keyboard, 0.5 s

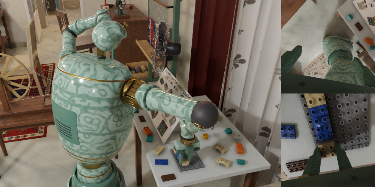R 202 892 933, -1 100 0, 97 1 23, 30. L -203 533 1423, 0 100 1, 76 1 -65, 110. Base. Camera 932, -1 49 87, 100 1 0

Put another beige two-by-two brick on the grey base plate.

R> f10 w2 x30
